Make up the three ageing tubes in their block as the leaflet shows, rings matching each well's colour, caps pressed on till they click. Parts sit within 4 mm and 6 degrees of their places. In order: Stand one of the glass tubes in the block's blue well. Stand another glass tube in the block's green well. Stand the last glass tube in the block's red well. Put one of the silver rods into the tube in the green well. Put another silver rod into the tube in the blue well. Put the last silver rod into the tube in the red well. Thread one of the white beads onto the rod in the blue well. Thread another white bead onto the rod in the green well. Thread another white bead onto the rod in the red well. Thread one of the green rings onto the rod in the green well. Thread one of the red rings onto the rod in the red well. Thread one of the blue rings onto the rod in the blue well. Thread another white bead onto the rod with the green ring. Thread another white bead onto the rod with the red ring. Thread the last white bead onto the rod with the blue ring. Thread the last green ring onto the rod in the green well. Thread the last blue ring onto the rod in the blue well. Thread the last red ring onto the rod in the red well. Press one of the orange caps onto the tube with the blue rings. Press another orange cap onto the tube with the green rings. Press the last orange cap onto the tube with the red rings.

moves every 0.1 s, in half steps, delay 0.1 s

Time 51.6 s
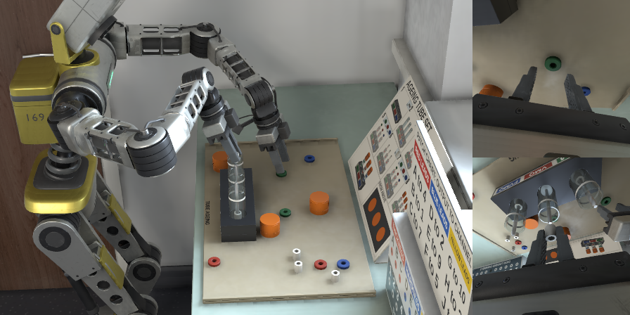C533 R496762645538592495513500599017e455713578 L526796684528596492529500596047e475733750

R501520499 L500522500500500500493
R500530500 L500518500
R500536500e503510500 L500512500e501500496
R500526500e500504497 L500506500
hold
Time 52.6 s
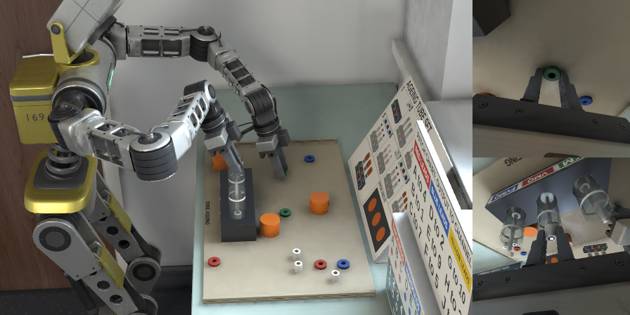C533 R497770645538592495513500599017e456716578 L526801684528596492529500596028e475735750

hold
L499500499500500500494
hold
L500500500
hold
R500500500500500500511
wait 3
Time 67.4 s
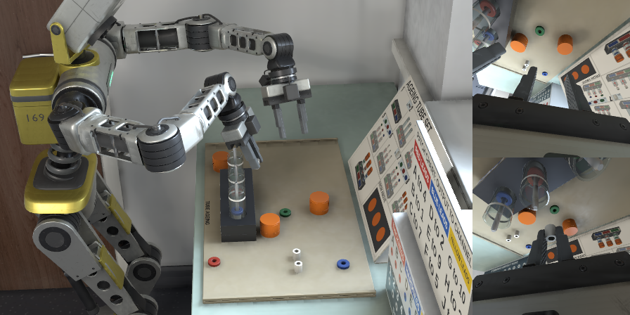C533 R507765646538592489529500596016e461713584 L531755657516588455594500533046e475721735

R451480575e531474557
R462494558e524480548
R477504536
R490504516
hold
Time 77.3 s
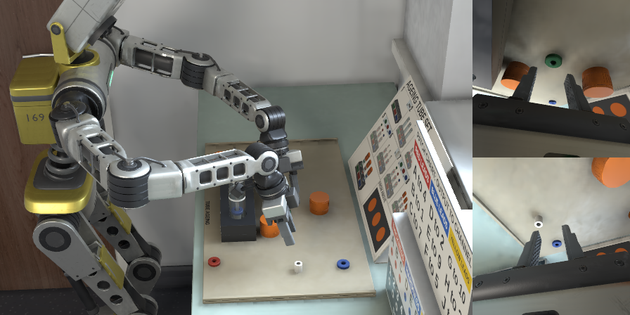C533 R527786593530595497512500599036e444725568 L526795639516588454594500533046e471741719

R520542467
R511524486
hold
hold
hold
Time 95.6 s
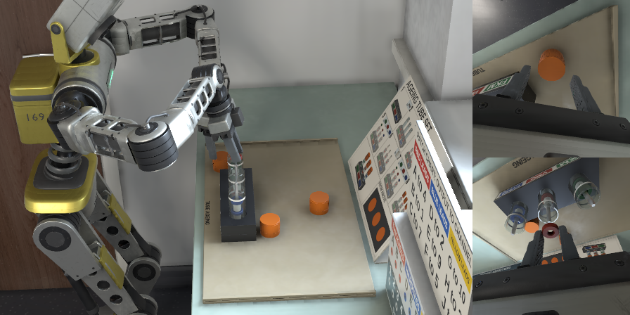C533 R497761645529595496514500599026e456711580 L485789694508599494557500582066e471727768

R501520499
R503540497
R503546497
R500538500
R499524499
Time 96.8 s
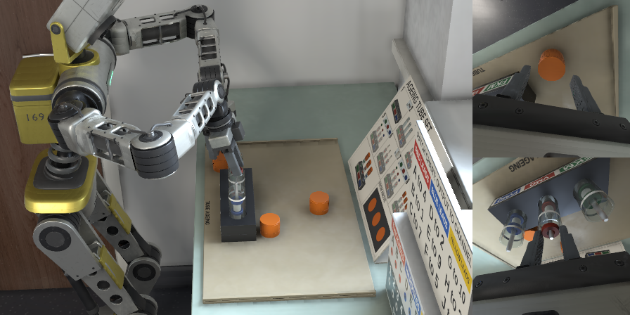C533 R497771645529595496513500599028e456715579 L485789694508599494557500582066e471727768

hold
hold
R510492490
R526476472500502503500
R544476451502506510500
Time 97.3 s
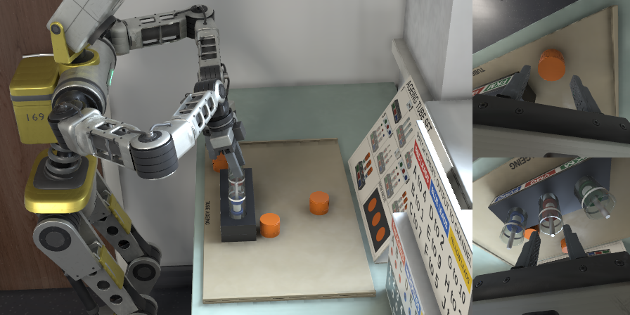C533 R499769643529596496514500599039e456715579 L485789694508599494557500582066e471727768

R556490435503508517500
R559516429503512523520
R554542435505514524500
R543564449505512524500
R526580467505512521500e516524512
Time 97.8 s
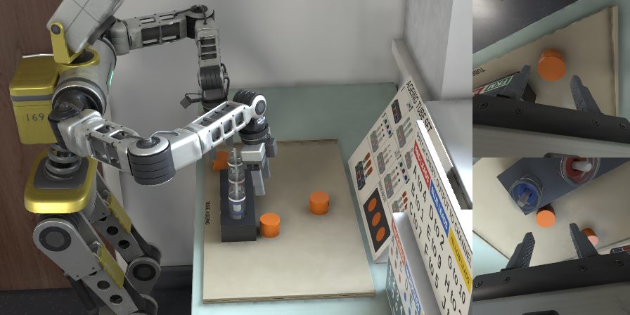C533 R513773627511599498523500597059e455718577 L485789694508599494557500582066e471727768

R511580483503510517500
R504566493502506510500
R501542499
R500518500
hold
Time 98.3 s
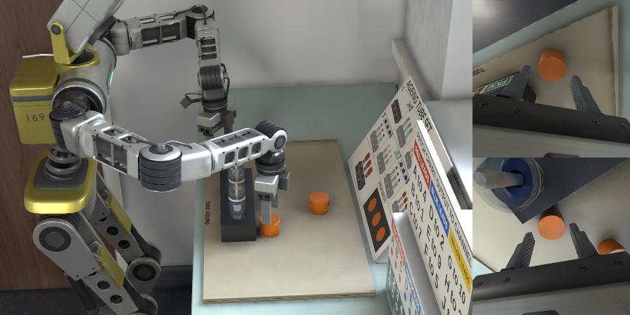C533 R515789623500600500529500596059e458724580 L485789694508599494557500582066e471727768

hold
hold
R501526501
R500552503
R499554501
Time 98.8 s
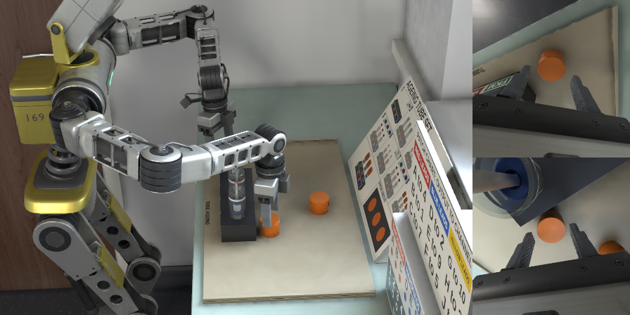C533 R515793623500600500529500596059e459725580 L485789694508599494557500582066e471727768

R499536499
R499516499
R500506500
hold
R500500500501500501475
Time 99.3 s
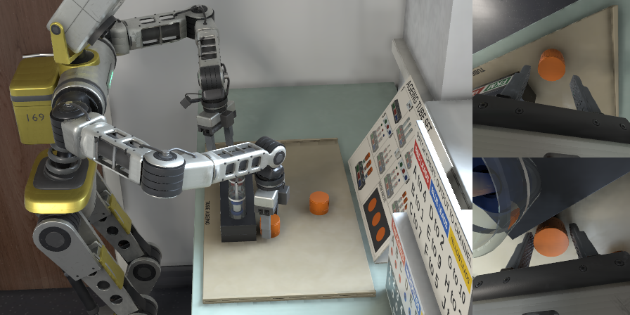C533 R515800623500600500529500596059e459728581 L485789694508599494557500582066e471727768

hold
R500500500500500500500
hold
hold
hold
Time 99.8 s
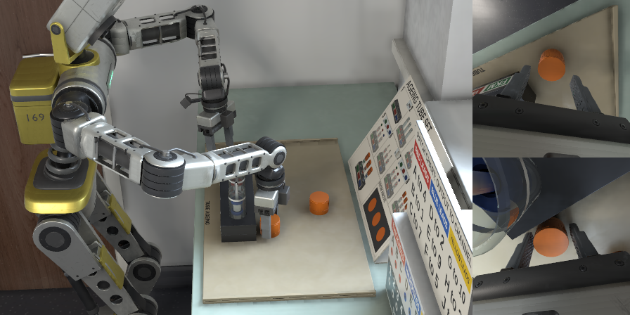C533 R515800623500600500529500596049e459729581 L485789694508599494557500582066e471727768

R500500500
hold
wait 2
R500468500
R500434500
R499410501
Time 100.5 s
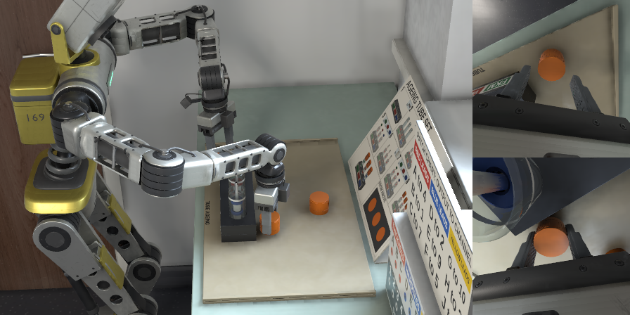C533 R515795623500600500529500596047e459728580 L485789694508600494557500582066e471727768

R494402503
R490398502
R484398502e489456495
R475402503e483454492
R461412507e480464489
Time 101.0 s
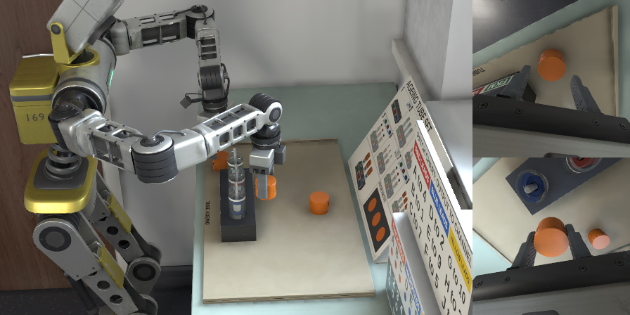C533 R512769624500600500529500596047e456718578 L485789694508599494557500582066e471727768

R439442509
R427476510
R439506509
R461524507
R480522503
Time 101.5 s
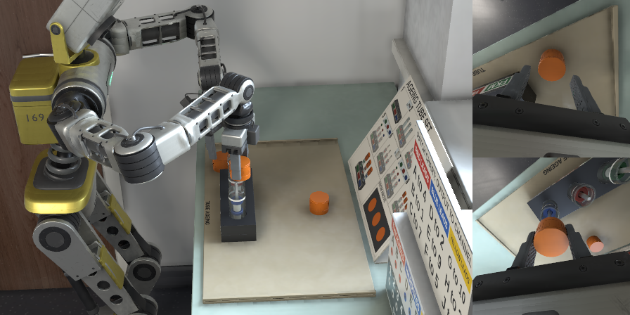C533 R497760626501600500529500596047e449713573 L485789694508599494557500582066e471727768

hold
R500500500
hold
R500504500 L500502500
R500528500 L500516500
R500550500 L499530501
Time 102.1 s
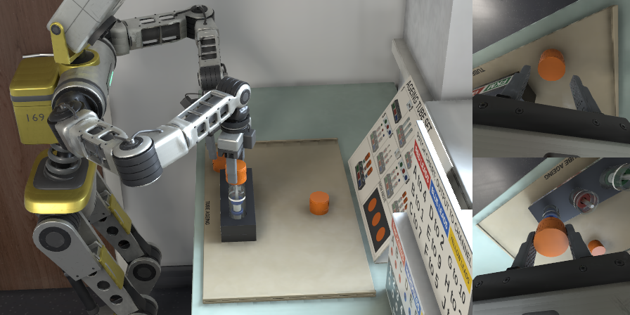C533 R496762626500600500529500596047e448715572 L485789694508599494557500582066e471727768

R500552500 L499538501
R500542500 L500538500500500500492
R500534500 L500532500
R500530500 L500522500
R500532500 L500514500
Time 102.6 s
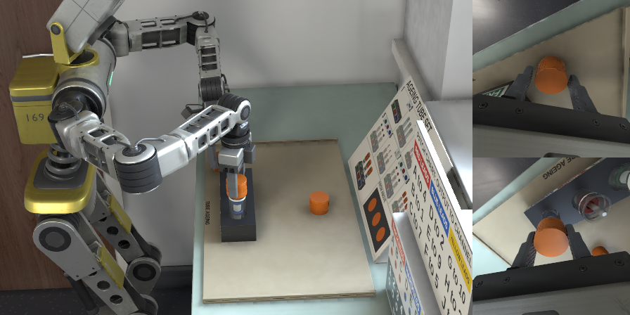C533 R496772626501600500529500596047e448718572 L485798694508599494557500582058e471732768

L503506500
hold
L504500498500500500476
hold
hold
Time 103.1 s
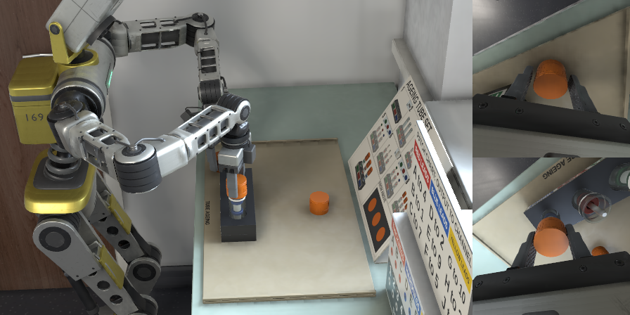C533 R496772626501600500529500596047e449719572 L485799694509599494557500582047e471733768

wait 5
L504500498
hold
hold
L504502498
hold
R499528499
R499518499
R499506499501500501511
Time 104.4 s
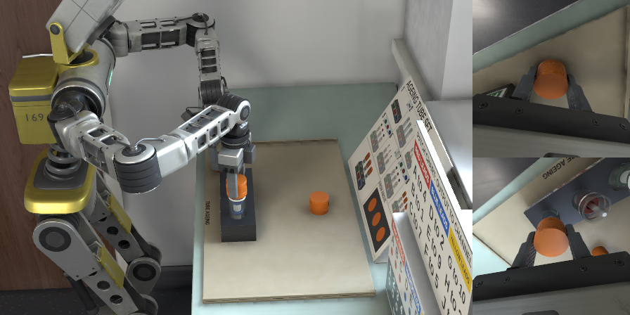C533 R496772626501600500529500596047e449719572 L485799694509599494557500582047e471733768

R500504500
hold
hold
R500494500 L500494500
R503466500499498499500e500480503 L499466499
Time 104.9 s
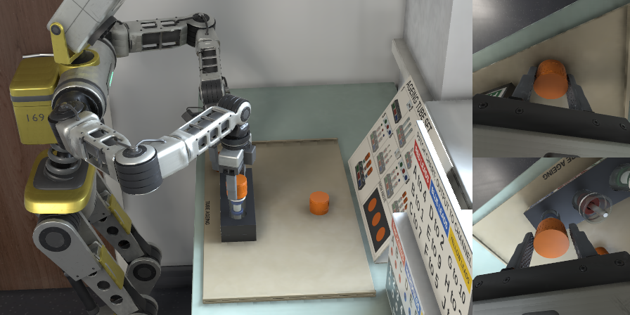C533 R496773626500600500529500596058e448719571 L485799694508599494557500582047e471733768

R509436503e504466510 L500432497
R527420509498494496500e506478506 L503406491e503446494
R551428516498488493508e529472530 L505396483e502440486
R576470525498486493500e544476544 L511394471
R591512532497486492500 L513400460
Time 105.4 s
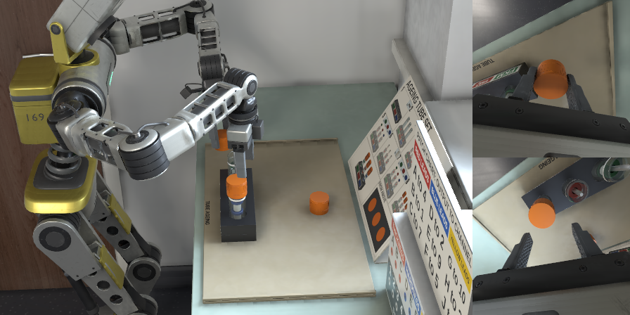C533 R504756629504600499523500597066e452713575 L486778691509599494557500582047e471722767

R596536533497486492500 L520416439
R597544532498486490500 L525436422
R597544532498486490500 L529458412
R596546533498488490500 L530476410
R593550533500488489500 L522500427
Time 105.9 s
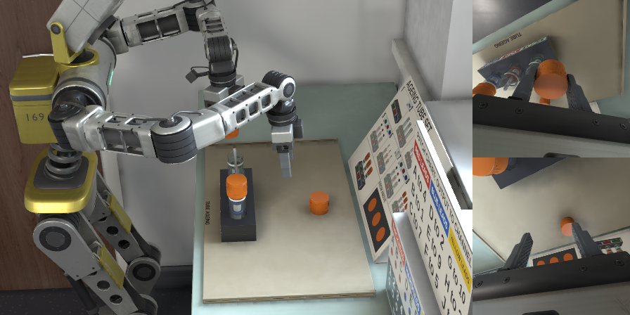C533 R529765638511599499510500599066e466714591 L492760673508600495557500582047e474712749

R586558529500486489500 L516516452
R568572524500486489500 L509516476
R547580517500488492500
R526574508500492494500
R511558503501496496500
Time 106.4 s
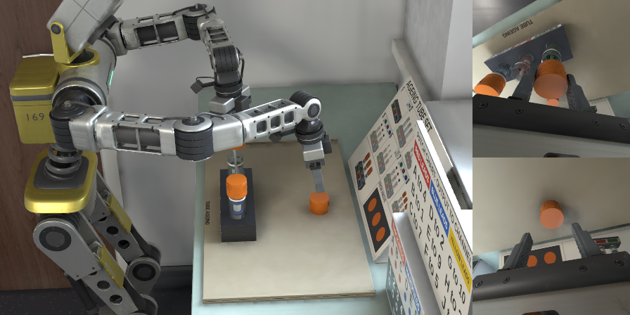C533 R547783644518598500499500600066e474723606 L495761664508599494557500582047e474713737

R503534500
hold
R500502500
hold
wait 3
L497500500
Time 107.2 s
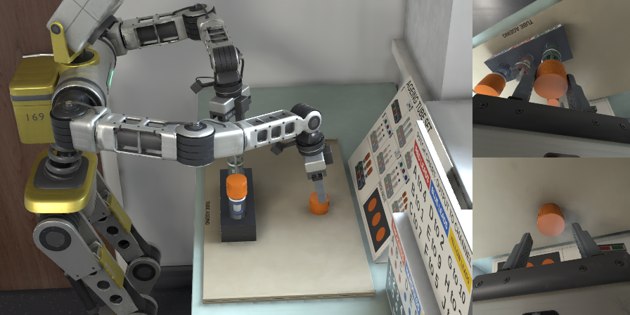C533 R548789644520598501498500600066e475727607 L495761664508599494557500582047e474713737

hold
hold
hold
R499516501 L499528501
R499530501 L499554501e503518506
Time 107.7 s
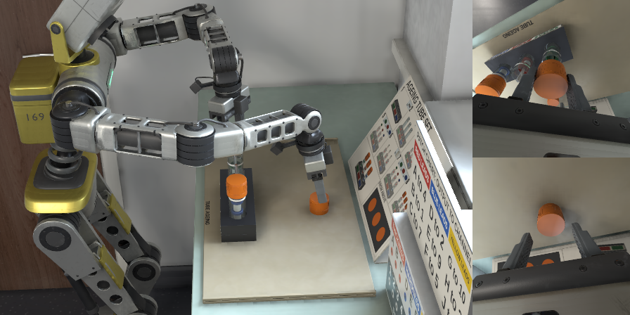C533 R548789644520598501498499600066e475727607 L495762664508599494557500582047e474713737

R499540501 L499556501e504524501
R501538501499500499493 L500542500e503520503
R501532501 L499540501
R501524501 L500548506506500503500
R501514499 L500550508
